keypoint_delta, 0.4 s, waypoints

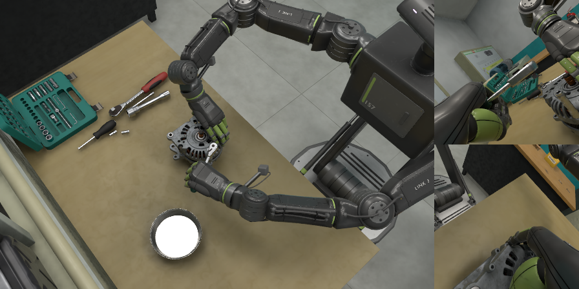R -28 1117 669, -8 100 3, 76 8 -64, 96, tips 14 -20 120, 21 97 126, 5 110 124, -13 118 114, -28 108 100. L -77 1060 475, -50 80 33, 66 60 -46, 0, tips 21 -65 106, 21 -43 63, 5 -40 64, -10 -38 59, -22 -36 55. Camera 1968, -1 88 47, 100 1 0

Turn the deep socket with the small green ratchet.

R498506499502497503494501509t495533507i501486502m499486502r499490504l500495503 L484524539502508471503511476t504483485i499505499m500500500r499499500l500496500
